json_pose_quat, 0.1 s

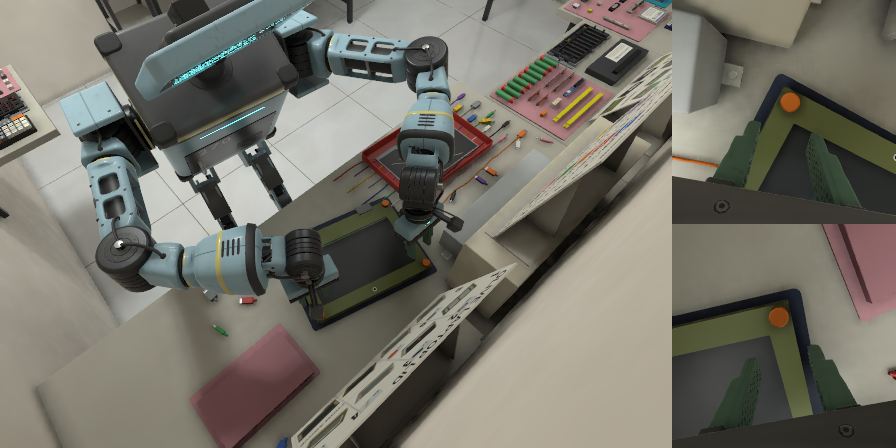R 581 -56 75, 1 0 -100, -15 -99 0, 44. L 624 219 70, 21 1 -98, 10 -99 1, 43. Base. Camera 880 -167 907, -44 27 -86, 57 82 -4
{"right": {"position": [0.581, -0.056, 0.075], "rotation": [0.000, 0.997, -0.076, 0.004], "gripper": 0.044}, "left": {"position": [0.624, 0.219, 0.070], "rotation": [0.001, -0.993, -0.053, -0.104], "gripper": 0.043}, "base": [0.000, 0.000, 0.000]}

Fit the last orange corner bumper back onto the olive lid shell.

{"right": {"position": [0.537, -0.047, 0.102], "rotation": [0.002, 0.997, -0.076, 0.000], "gripper": 0.084}, "left": {"position": [0.577, 0.218, 0.089], "rotation": [0.002, -0.995, -0.022, -0.102], "gripper": 0.083}}
